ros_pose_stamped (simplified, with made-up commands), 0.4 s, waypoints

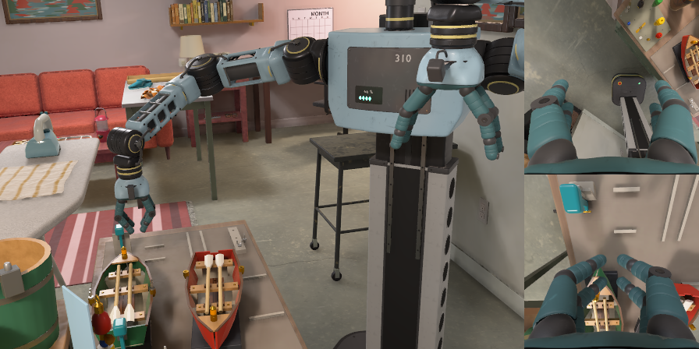R 410 -544 141, -2 -2 -100, -69 72 0, 13, tips 19 -14 131, 19 15 131, -19 15 131, -19 -15 131. L 509 225 470, 0 0 -100, 0 -100 0, 112, tips 19 66 131, 19 -66 131, -19 -66 131, -19 66 131. Base. Camera 1258 401 678, -79 -52 -32, -54 84 -4
right_pose: {position: {x: 0.4096, y: -0.5437, z: 0.1407}, orientation: {x: 0.375, y: -0.927, z: 0.004, w: 0.011}}
right_gripper: {position: 0.0133}
right_thumb: {thumb_x: 0.0185, thumb_y: -0.0144, thumb_z: 0.1311}
right_index: {index_x: 0.0186, index_y: 0.0151, index_z: 0.1313}
right_middle: {middle_x: -0.0186, middle_y: 0.0149, middle_z: 0.1308}
right_ring: {ring_x: -0.0186, ring_y: -0.0145, ring_z: 0.1312}
left_pose: {position: {x: 0.5086, y: 0.2254, z: 0.4698}, orientation: {x: 1.000, y: 0.000, z: -0.001, w: 0.000}}
left_gripper: {position: 0.1117}
left_thumb: {thumb_x: 0.0186, thumb_y: 0.0661, thumb_z: 0.1310}
left_index: {index_x: 0.0186, index_y: -0.0661, index_z: 0.1310}
left_middle: {middle_x: -0.0186, middle_y: -0.0661, middle_z: 0.1310}
left_ring: {ring_x: -0.0186, ring_y: 0.0661, ring_z: 0.1310}
base: {forward: 0.0000, left: 0.0000, turn_left: 0.000}

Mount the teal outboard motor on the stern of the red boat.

right_pose: {position: {x: 0.3945, y: -0.6307, z: 0.1405}, orientation: {x: 0.393, y: -0.919, z: 0.009, w: 0.017}}
right_thumb: {thumb_x: 0.0185, thumb_y: -0.0139, thumb_z: 0.1311}
right_index: {index_x: 0.0186, index_y: 0.0144, index_z: 0.1312}
right_middle: {middle_x: -0.0186, middle_y: 0.0150, middle_z: 0.1307}
right_ring: {ring_x: -0.0186, ring_y: -0.0142, ring_z: 0.1312}
left_pose: {position: {x: 0.5087, y: 0.2254, z: 0.4697}, orientation: {x: 1.000, y: 0.000, z: 0.000, w: 0.000}}
